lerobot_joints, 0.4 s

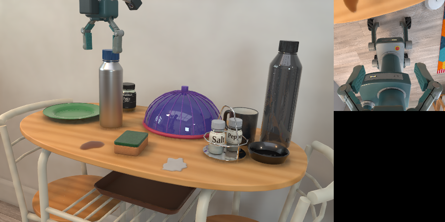R joints 1 2 118 0 60 -1, 402 -5 263, 0 0 -100, 0 -100 0, 70. Base. Camera -61 -481 330, 80 54 -27, 57 -82 5
{"j1.pos": 1.2, "j2.pos": 2.2, "j3.pos": 117.7, "j4.pos": 0.0, "j5.pos": 60.1, "j6.pos": -1.1, "grip.pos": 100, "forward.pos": 0.0, "left.pos": 0.0, "turn_left.pos": 0.0}

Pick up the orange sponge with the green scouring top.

{"j1.pos": 1.4, "j2.pos": 2.2, "j3.pos": 117.7, "j4.pos": 0.1, "j5.pos": 60.1, "j6.pos": -1.4, "grip.pos": 100, "forward.pos": 15.5, "left.pos": 65.4, "turn_left.pos": -2.5}
